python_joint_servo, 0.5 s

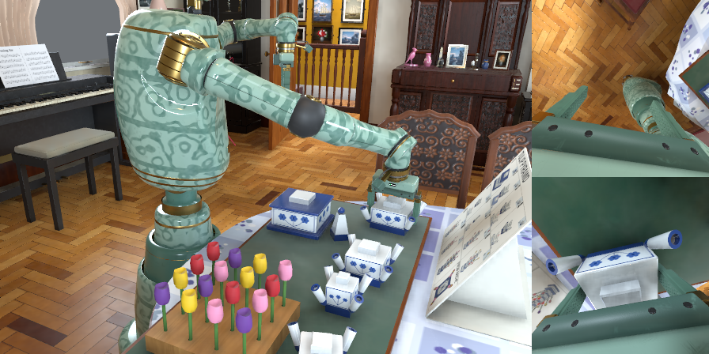R joints 75 23 -89 50 106 -74 -10, 609 -203 50, 8 15 -99, -84 55 2, 110. L joints 127 79 -109 130 -118 116 -167, 347 340 317, 0 0 -100, 1 -100 0, 110. Torso joints 335. Base. Camera 219 -1314 568, 3 94 -34, 100 -3 1
right.servo_j([1.309, 0.406, -1.554, 0.875, 1.847, -1.300, -0.171])
right.gripper.move(0.110)
left.servo_j([2.217, 1.384, -1.910, 2.275, -2.055, 2.019, -2.923])
left.gripper.move(0.110)
torso.move(0.335)
base.move(0.000, 0.000, 0.000)

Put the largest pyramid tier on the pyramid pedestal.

right.servo_j([1.308, 0.418, -1.556, 0.899, 1.836, -1.288, -0.162])
right.gripper.move(0.090)
